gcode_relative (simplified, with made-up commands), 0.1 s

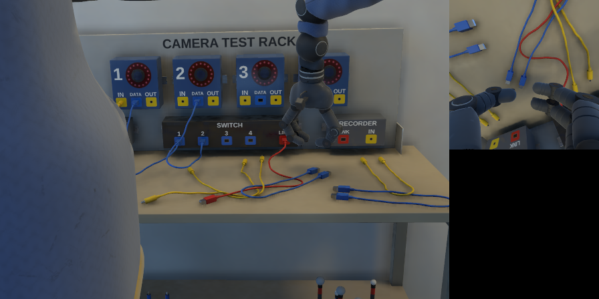R 799 -584 887, 15 -5 -99, 61 79 5, 26, tips 0 -25 158, 15 24 160, -15 23 160. Camera -501 -284 1294, 95 -5 -30, -7 -100 -3

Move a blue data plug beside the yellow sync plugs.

G91 G1 X-5.4 Y-7.4 Z-10.3 A-0.2 B0.3 C-3.6 S25.8
